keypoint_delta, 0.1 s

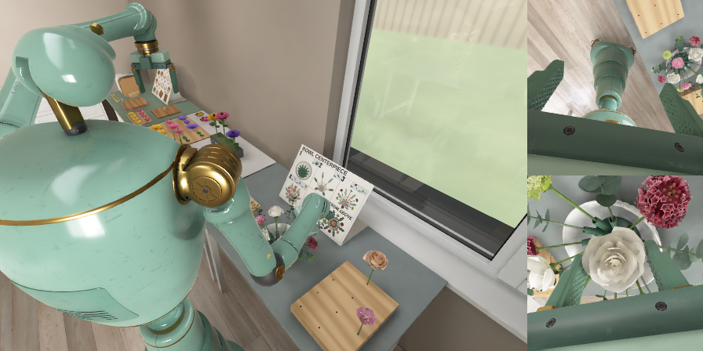R 106 832 718, -22 93 29, 38 35 -86, 65. L -372 322 928, 0 100 0, 99 0 -11, 110. Base. Camera 1816, -2 61 79, 100 3 0

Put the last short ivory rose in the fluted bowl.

R500502502488492521508510474 L500500501 B500500500
